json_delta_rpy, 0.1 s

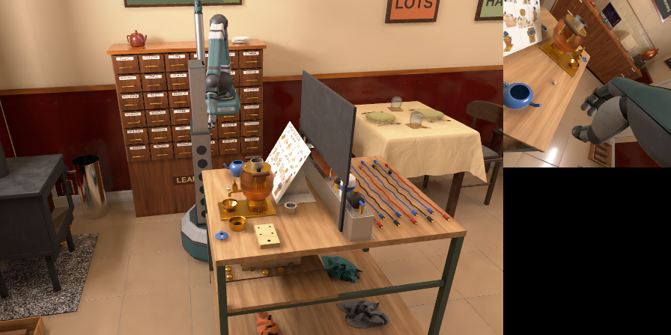R -38 -404 265, -10 1 -99, -12 -99 0, 32, tips 15 24 124, 22 71 125, 4 71 125. Base. Camera -120 -2408 974, 13 89 -43, 99 -15 -1

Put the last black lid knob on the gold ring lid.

{"base": {"forward": 29.7, "left": 0.0, "turn_left": 0.0}}
